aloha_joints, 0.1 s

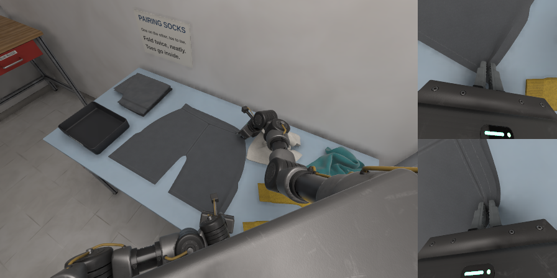R joints 28 6 34 54 -34 -63 -31, 626 -378 818, 42 23 -88, 50 -86 1, 9. L joints 24 0 -97 89 10 -75 60, 294 -127 817, 40 -24 -88, -50 -87 1, 7. Torso joints 905. Base. Head -20 54. Camera 118 -25 1592, 55 -20 -81, -34 -94 0
[0.413, 0.002, -1.690, 1.560, 0.173, -1.316, 1.045, 0.07, 0.486, 0.109, 0.590, 0.937, -0.597, -1.098, -0.549, 0.08, 0.905, 0.000, 0.000, 0.000, -0.349, 0.941]

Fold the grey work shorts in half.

[0.408, -0.001, -1.684, 1.546, 0.168, -1.310, 1.042, 0.07, 0.491, 0.114, 0.582, 0.911, -0.585, -1.084, -0.556, 0.05, 0.905, 0.000, 0.000, 0.000, -0.349, 0.940]
